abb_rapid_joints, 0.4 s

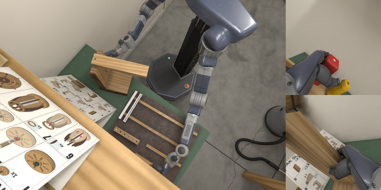R joints 52 24 -86 94 -35 -31 142, 599 -64 1008, 66 71 -24, 73 -68 0, 22, tips 15 27 124, 21 64 125, 5 64 125, -12 64 122, -28 64 109. L joints 54 52 -21 38 88 -29 6, 671 607 1043, 88 -41 -24, -42 -91 0, 61, tips 15 -9 124, 21 -85 125, 4 -85 125, -13 -87 122, -27 -85 109. Torso joints 655. Base. Camera 594 440 2103, -11 -21 -97, -87 49 0
T_ROB_R: MoveAbsJ [52.5,24.0,-86.4,93.8,-35.0,-30.8,141.7], vmax, fine, tool0;
T_ROB_R: g_MoveTo 21.9;
T_ROB_R: Set_thumb [15.2,27.1,124.0];
T_ROB_R: Set_index [20.7,63.7,125.2];
T_ROB_R: Set_middle [4.5,64.2,124.9];
T_ROB_R: Set_ring [-12.3,64.2,121.6];
T_ROB_R: Set_little [-27.6,63.7,109.0];
T_ROB_L: MoveAbsJ [54.0,51.7,-21.3,37.6,88.3,-29.2,6.3], vmax, fine, tool0;
T_ROB_L: g_MoveTo 60.6;
T_ROB_L: Set_thumb [15.5,-9.4,124.1];
T_ROB_L: Set_index [20.5,-84.7,125.1];
T_ROB_L: Set_middle [4.3,-85.4,124.8];
T_ROB_L: Set_ring [-12.8,-87.1,121.5];
T_ROB_L: Set_little [-27.2,-84.5,109.1];
Set_torso [654.8];
Set_base [0.0,0.0,0.0];

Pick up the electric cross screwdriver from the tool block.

T_ROB_R: MoveAbsJ [52.2,24.1,-86.3,93.9,-34.7,-31.3,141.7], vmax, fine, tool0;
T_ROB_R: g_MoveTo 7.0;
T_ROB_R: Set_thumb [19.2,60.4,110.1];
T_ROB_R: Set_index [20.1,45.8,119.0];
T_ROB_R: Set_middle [4.6,55.2,121.9];
T_ROB_R: Set_ring [-11.8,59.2,119.8];
T_ROB_R: Set_little [-26.6,61.7,109.0];
T_ROB_L: g_MoveTo 47.1;
T_ROB_L: Set_thumb [15.5,-16.2,124.1];
T_ROB_L: Set_index [21.5,-76.2,125.1];
T_ROB_L: Set_middle [4.3,-77.4,124.8];
T_ROB_L: Set_ring [-12.8,-79.0,121.5];
T_ROB_L: Set_little [-27.3,-78.3,109.1];
Set_base [0.1,0.0,0.0];
